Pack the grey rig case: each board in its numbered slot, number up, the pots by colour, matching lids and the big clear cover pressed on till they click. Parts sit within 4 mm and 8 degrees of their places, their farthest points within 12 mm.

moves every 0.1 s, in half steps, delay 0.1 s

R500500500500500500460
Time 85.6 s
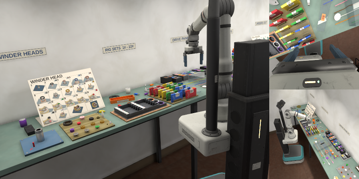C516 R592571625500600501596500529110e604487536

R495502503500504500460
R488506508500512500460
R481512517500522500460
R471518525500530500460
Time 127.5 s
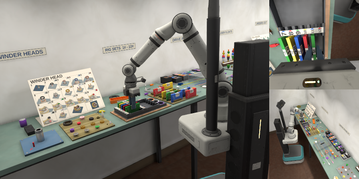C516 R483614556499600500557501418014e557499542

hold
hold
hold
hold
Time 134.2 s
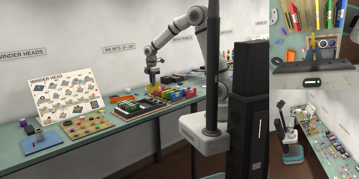C516 R517596603500600501557501418009e581492553

R444498404
R445500402
R445500402
R444500404
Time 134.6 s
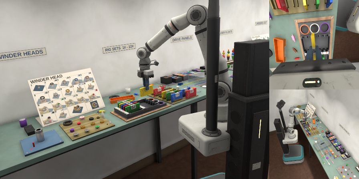C516 R505596582499600501557501418009e579491546

R442500404
R442500404
R444502406
R454520420
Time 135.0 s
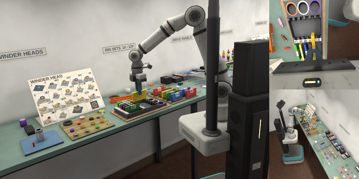C516 R493596561499600501557501418009e574492541

R465538439
R480542468
R492534490
R500518500
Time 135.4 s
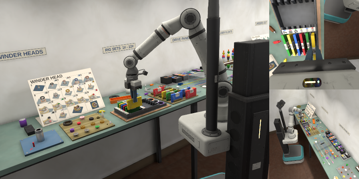C516 R487603550499600500557501418009e566495539

hold
hold
hold
R500510502
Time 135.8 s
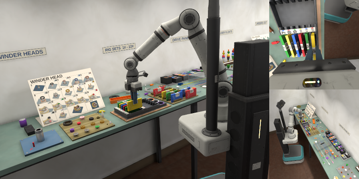C516 R487604550499600500557500418009e565495539

R500522502
R500532502
R500534500
R500530500
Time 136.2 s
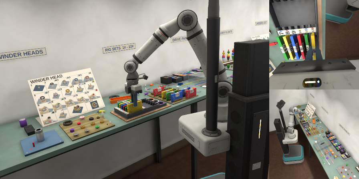C516 R487610551499600500557500418009e563496539

R500524500500500500510
R500514500500500500505
hold
hold
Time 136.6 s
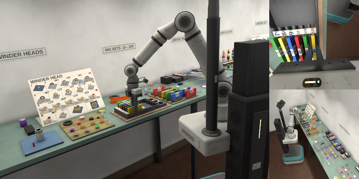C516 R487614551499600500557500418014e560498540

hold
hold
hold
hold
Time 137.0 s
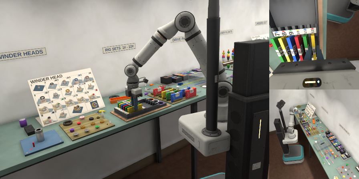C516 R487614551499600500557500418014e560497540

R500478500
R506458503
R531448520
R560454539
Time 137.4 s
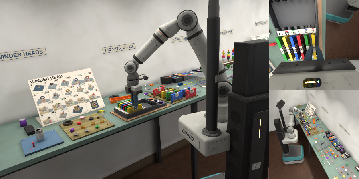C516 R488608551499600500557501418014e563496539

R582472554
R591492559500500500507
R594504562
R596504562
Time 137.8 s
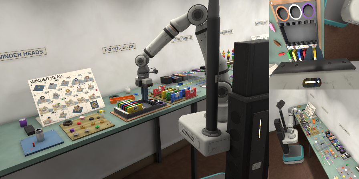C516 R505603563498600500557501418017e577491541

R594504562
R594504564
R594504564
R594504562502500498500
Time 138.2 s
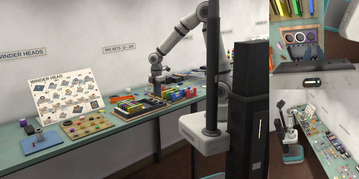C516 R525604577498600500557501418021e589488541

R594504562
R592504562
R589502559
R578502553
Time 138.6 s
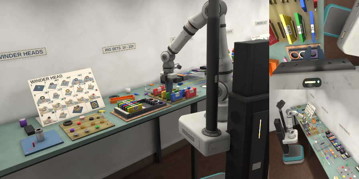C516 R545605590498600500557501418021e597487540

R558502539
R536502527
R516500513
R505500505
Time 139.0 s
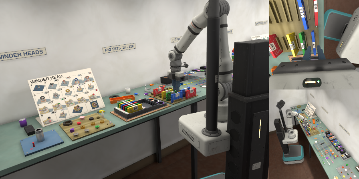C516 R556605598499600500557501418021e600487540

hold
hold
R498510500
R500520500
R500532500
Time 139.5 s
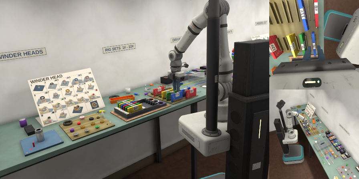C516 R556606598499600501557501418021e599487540

R502538500
R500532500
R500518500
R500508500
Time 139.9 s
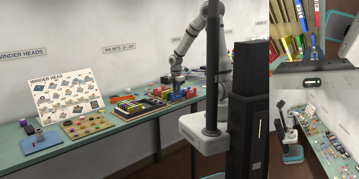C516 R556613598499600501557501418021e596488545

hold
hold
R500498500500500500479
hold
R500500500
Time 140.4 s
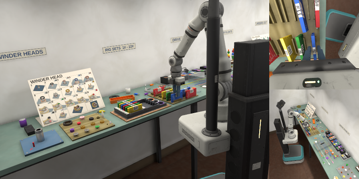C516 R556614598499600501557501418021e595488546

hold
hold
hold
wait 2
R500482500
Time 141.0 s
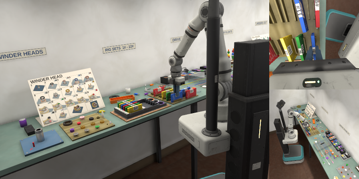C516 R556614598499600501557501418009e595488546

R500460500
R498430500
R488414500
R456430496
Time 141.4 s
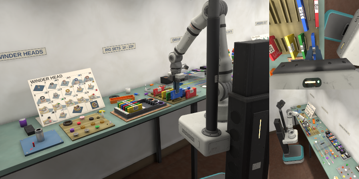C516 R556606598499600501557501418009e599487540

R422460494
R401486494
R396496491
R394500491
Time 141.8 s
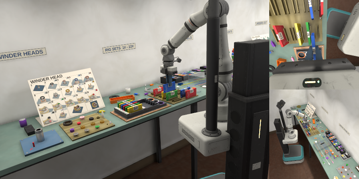C516 R542596597500600501557501418009e598487540

R394502493
R394502493
R394500491
R394500491
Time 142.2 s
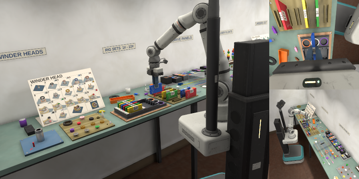C516 R519596595500600501557501418009e585490547

R398506493
R416524495
R440540495
R468540496
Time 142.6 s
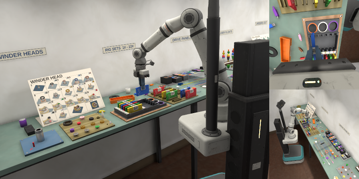C516 R498598593500600501557501418009e570495552

R490530500
R500516500
hold
hold
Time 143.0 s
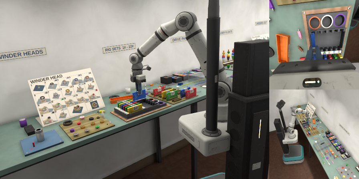C516 R494604592499600501557501418009e565497554

hold
R502510500
R500522500
R500530500
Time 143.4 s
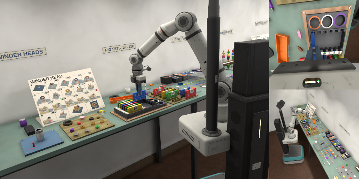C516 R494606592499600501557501418009e565497554

R500534500
R500530500
R500524500500500500510
R500512500500500500505
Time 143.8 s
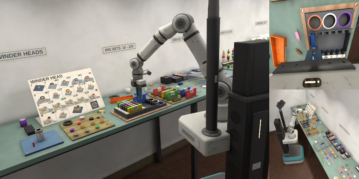C516 R494612593499600501557501418009e562499556

hold
R500500500
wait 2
R500480500
R506460501
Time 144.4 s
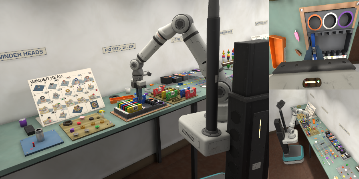C516 R494614592499600500557501418014e561500556

R533450506
R565454514
R590472519
R600490520500500500507
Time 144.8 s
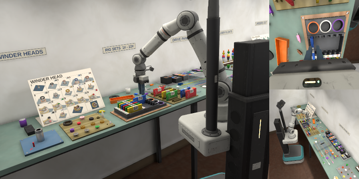C516 R501605594499600501557501418014e569495554

R606502522
R608502522
R606502522
R606504522
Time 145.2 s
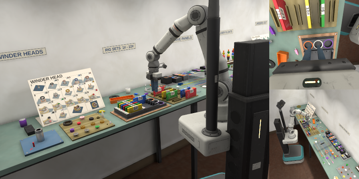C516 R523604599499600500557501418021e583491550

R606504522
R608502522
R606502522
R605504524
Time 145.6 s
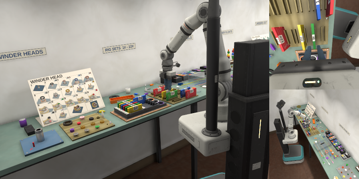C516 R546604604499600500557501418021e594488546

R605504524
R605502524
R598502520
R586502518500502498500
